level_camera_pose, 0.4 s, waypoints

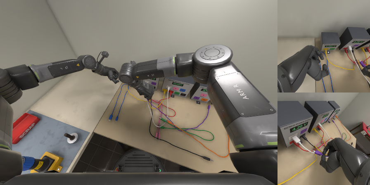R 44 496 361, -6 100 7, 100 6 -6, 0, tips 18 37 106, 20 52 108, 7 43 71, -10 40 62, -22 40 56. L -126 473 459, 57 74 -35, -13 -34 -93, 9, tips 18 -30 107, 18 -64 108, 7 -44 75, -10 -40 66, -21 -39 59. Base. Head 0 50. Camera 1384, 0 79 61, 100 0 0
R511624340494600507600506494000t500500500i500500500m500500500r500500500l500500500 L469618365557574465487466407009t500500500i500500500m500500500r500500500l500500500 B500500500 E500500

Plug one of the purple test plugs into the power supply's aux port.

R517627341493600500594506467000t501504498i501496498l500500501 Li500500501l501499499
